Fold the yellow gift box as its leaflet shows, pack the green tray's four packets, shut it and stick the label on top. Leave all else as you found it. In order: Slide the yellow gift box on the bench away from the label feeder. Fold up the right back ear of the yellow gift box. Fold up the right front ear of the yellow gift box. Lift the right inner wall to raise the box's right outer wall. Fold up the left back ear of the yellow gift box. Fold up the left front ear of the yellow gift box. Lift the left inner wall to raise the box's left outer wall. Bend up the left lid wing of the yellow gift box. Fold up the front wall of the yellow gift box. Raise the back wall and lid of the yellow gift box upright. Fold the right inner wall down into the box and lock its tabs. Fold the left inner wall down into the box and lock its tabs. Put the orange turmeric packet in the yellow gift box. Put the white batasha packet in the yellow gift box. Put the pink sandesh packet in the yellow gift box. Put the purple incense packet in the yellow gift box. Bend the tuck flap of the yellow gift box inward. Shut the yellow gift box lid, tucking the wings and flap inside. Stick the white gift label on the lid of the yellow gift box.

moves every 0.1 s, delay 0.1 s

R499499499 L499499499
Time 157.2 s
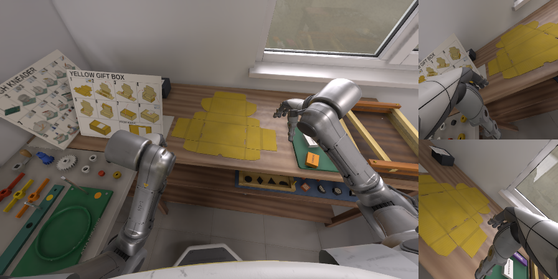C551 R570614356500600500493500600104t509490633i525612635m507613635r489613631e618617278 L457628330500600500507500400104t509510633i525388635m507387635r489387631e439645255

R499496499 L499497499
R499489499e500491501 L499490499e500491501
R499481499e500482500 L499482499e500482500
R499475498e500477501 L499476499e500477502
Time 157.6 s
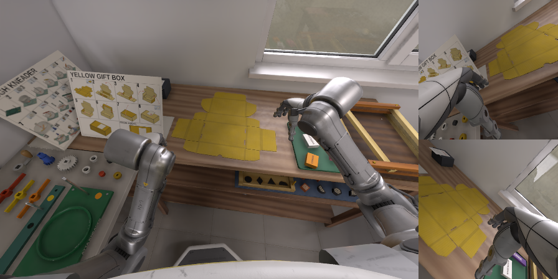C551 R570614356500600500493500600104t509490633i525612635m507613635r489613631e618618278 L457627330500600500507500400104t509510633i525388635m507387635r489387631e439646256

R499474498e500478503 L499475498e501478504
R499476499e499479503 L500476499e501479504
R499479499e499480501 L500479500e500480501
R499481499e500481499 L499481499e499480498
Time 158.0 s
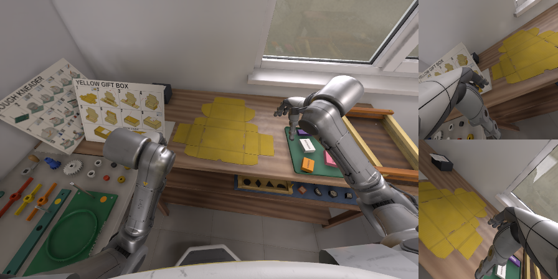C551 R570612356500600500493500600104t509490633i525612635m507613635r489613631e618617279 L457626330500600500507500400104t509510633i525388635m507387635r489387631e439645257

R499486499e499483496 L499487498e498482494
L499494498
L499499499
hold
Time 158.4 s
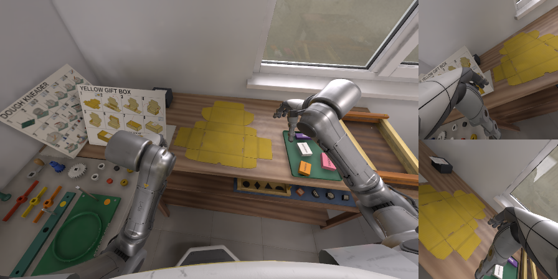C551 R570615356500600500493500600104t509490633i525612635m507613635r489613631e618617278 L457628330500600500507500400104t509510633i525388635m507387635r489387631e439644255

hold
hold
B500500498
B503498486
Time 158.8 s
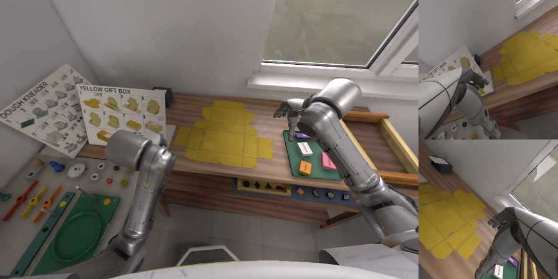C551 R570614356500600500493500600104t509490633i525612635m507613635r489613631e618617277 L457628330500600500507500400104t509510633i525388635m507387635r489387631e439644255

B506496468
B509495453
B510494446
B510494449
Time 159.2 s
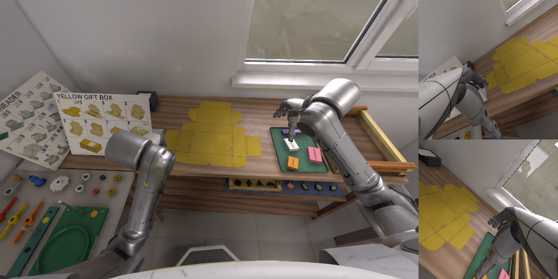C551 R570614356500600500493500600104t509490633i525612635m507613635r489613631e616617280 L457628330500600500507500400104t509510633i525388635m507387635r489387631e438645253

B507496461
B503498479
hold
hold
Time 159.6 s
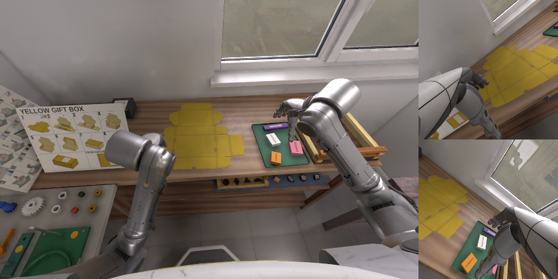C551 R569614355500600500493500600104t509490633i525612635m507613635r489613631e617617277 L457628330500600500507500400104t509510633i525388635m507387635r489387631e438644255

hold
hold
hold
hold
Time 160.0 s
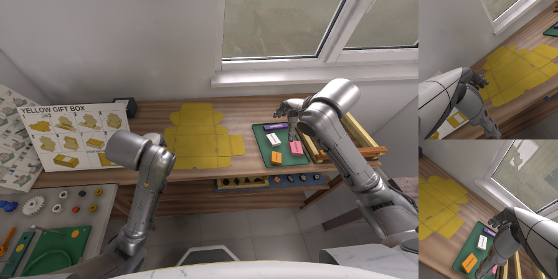C551 R570614356500600500493500600104t509490633i525612635m507613635r489613631e618617278 L457628330500600500507500400104t509510633i525388635m507387635r489387631e439644255

hold
hold
Lt500502500i500497499m500499500
Lt499510496i500488494m500492496r500496498
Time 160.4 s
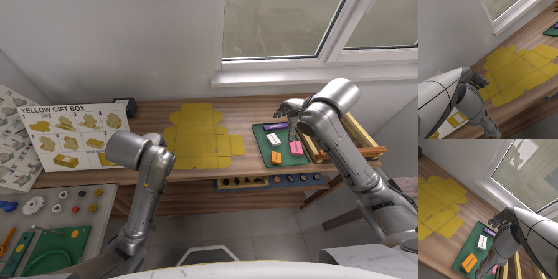C551 R570614356500600500493500600104t509490633i525612635m507613635r489613631e618617278 L457628330500600500507500400104t509511633i525387635m507387635r489387631e439645255

Lt498519491i500478486m500482489r500489494
Lt498523486i500477482m500476481r500480487
Lt498519486i500483485m500478482r500476480
Li500492491m500488488
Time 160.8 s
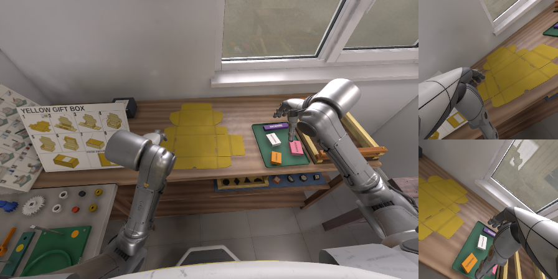C551 R570614356500600500493500600104t509490633i525612635m507613635r489613631e618617278 L457628330500600500507500400104t506532621i525365620m507366620r489371621e439644255

Li500495494m500495495
Lr500497497
Lt500501499r500498499
Rt500498500i500503499m500501500
